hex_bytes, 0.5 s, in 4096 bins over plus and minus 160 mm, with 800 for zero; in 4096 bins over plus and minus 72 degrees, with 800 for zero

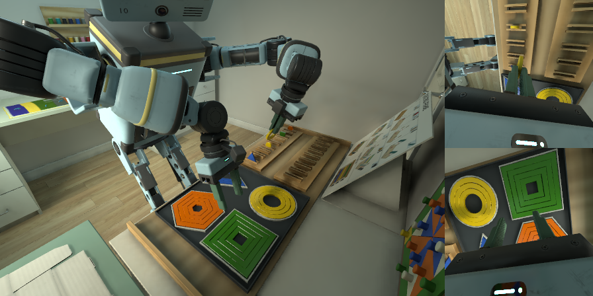R 19 371 378, 26 94 -22, -65 0 -76, 54. L 175 303 631, -21 95 22, 58 31 -76, 6. Base. Camera 1253, 0 51 86, 100 1 0

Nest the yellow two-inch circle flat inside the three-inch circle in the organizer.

5FD3F3538803AA97FB71F4638B87018397C86DCFFC800800800
